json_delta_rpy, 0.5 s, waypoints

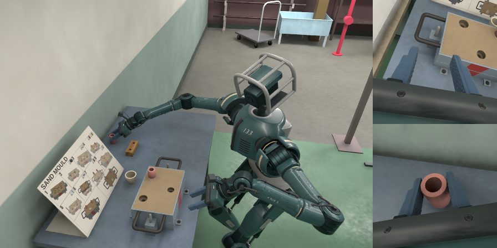R 721 -443 42, 86 -2 -51, -4 -100 -2, 36. L 464 309 228, 75 -33 -57, -39 -92 1, 50. Base. Camera 707 1007 1067, -25 -79 -56, -96 29 1

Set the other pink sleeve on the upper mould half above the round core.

{"right": {"position": {"x": -0.7, "y": 1.5, "z": 14.0}, "grip": 0.22}, "left": {"position": {"x": 0.1, "y": 0.0, "z": 0.0}}, "base": {"forward": 0.1, "left": -0.1, "turn_left": 0.0}}
